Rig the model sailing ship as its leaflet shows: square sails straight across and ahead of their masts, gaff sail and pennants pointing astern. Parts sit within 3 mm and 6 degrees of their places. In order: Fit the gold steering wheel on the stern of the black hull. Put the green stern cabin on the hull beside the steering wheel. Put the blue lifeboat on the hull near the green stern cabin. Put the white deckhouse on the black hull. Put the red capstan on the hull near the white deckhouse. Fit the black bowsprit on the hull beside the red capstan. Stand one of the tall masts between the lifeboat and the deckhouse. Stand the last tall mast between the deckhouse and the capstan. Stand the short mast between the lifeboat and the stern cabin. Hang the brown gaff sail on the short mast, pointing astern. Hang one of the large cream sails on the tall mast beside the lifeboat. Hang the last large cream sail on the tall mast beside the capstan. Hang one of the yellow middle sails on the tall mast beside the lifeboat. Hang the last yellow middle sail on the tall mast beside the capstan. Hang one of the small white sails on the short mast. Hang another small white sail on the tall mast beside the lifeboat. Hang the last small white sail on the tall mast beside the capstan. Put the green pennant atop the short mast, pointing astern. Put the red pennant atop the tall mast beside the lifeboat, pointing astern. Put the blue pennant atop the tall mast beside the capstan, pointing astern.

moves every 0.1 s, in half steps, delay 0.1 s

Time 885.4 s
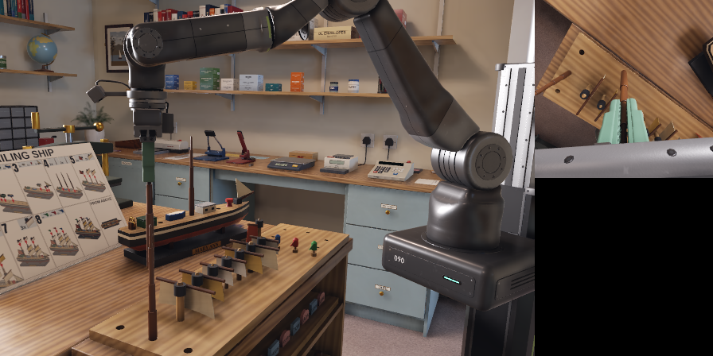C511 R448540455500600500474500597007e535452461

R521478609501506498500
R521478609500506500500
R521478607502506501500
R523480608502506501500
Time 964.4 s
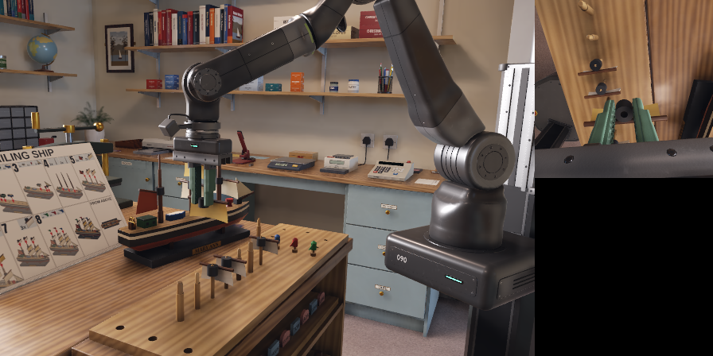C511 R470553468500600500413500550020e547443468

R498446591502504499500
R497446593500506500500
R499446594500506500500
R501446594502504501500
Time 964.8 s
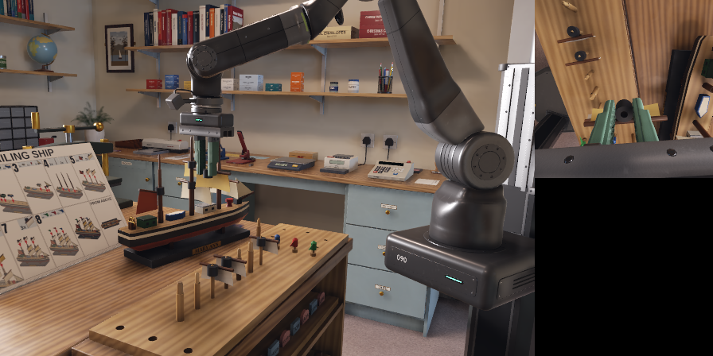C511 R469541488500600500415500553020e550439477

R500448592502504501500
R500446592502506501500
R500446592
R500446592501504498500
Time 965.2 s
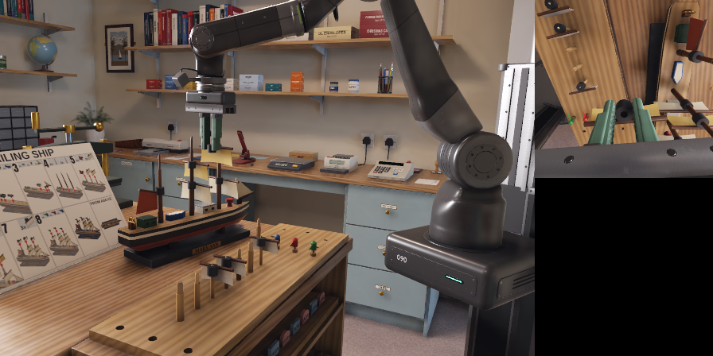C511 R469530508500600501417500556020e552438486

R500448592501506498500
R500448592502506501500
R500448592502506501500
R501450594
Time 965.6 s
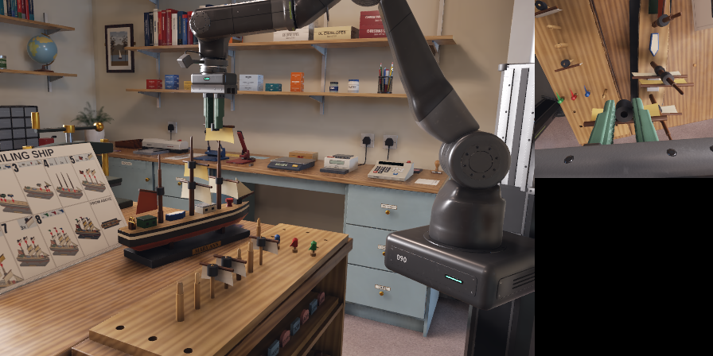C511 R468519528501600501419500559020e552439494

R500460598500504500500
R498472598500506500500
R500496585
R500522569502504501500
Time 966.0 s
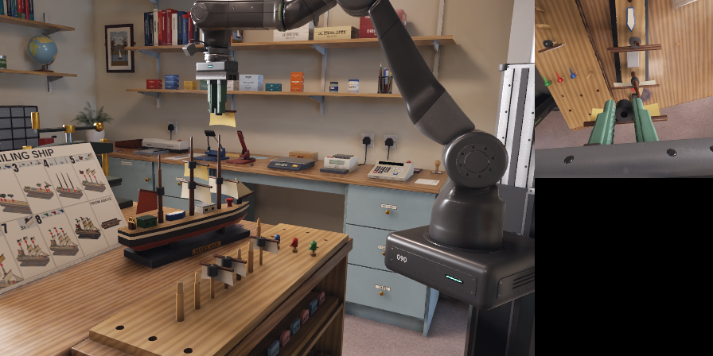C511 R467512549501600501422500562020e548443503

R501540540
R502544515502502501500
R504538501
R502526499
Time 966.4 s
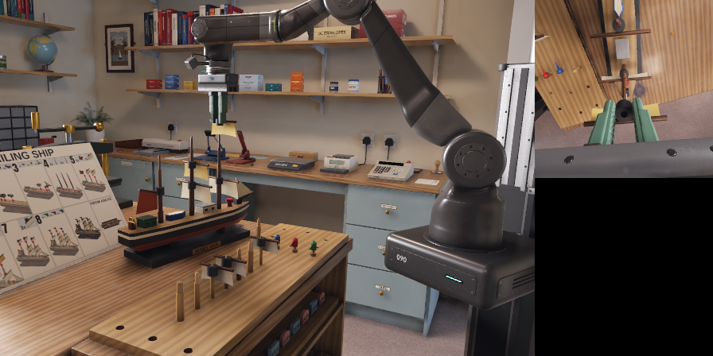C511 R467520556501600501423500564020e545446508

R502512499
hold
hold
hold
hold
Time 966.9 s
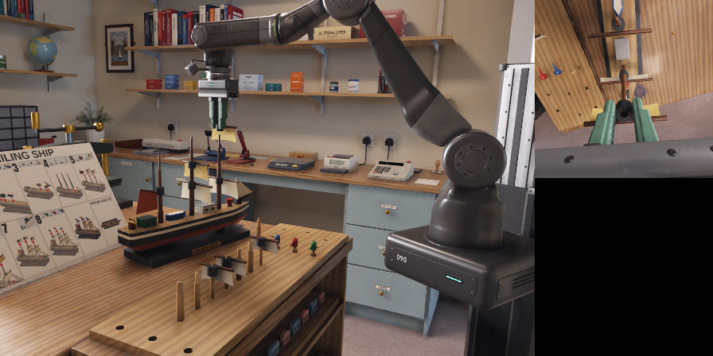C511 R467523556501600502423500564020e545447508

R502506499
R502512499
R502516499
R502518499
R502524501
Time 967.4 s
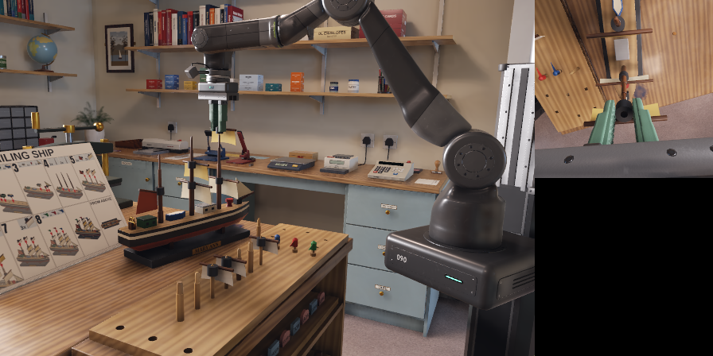C511 R467525556501600502423500564020e544447508

R502532501
R502546499
R502558499
R502556499
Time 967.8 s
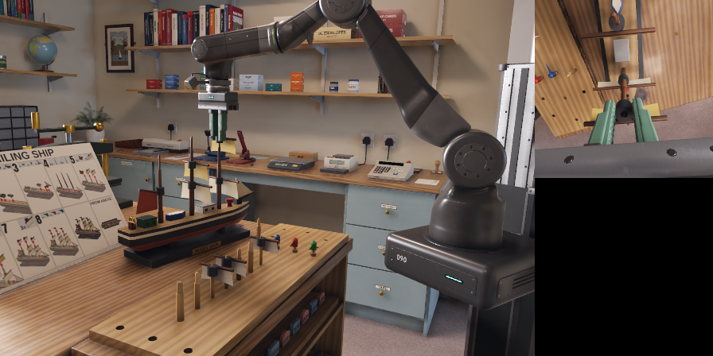C511 R467533557501600501423500564020e543449509

R502548499
R502536499
R502524499
R502514499
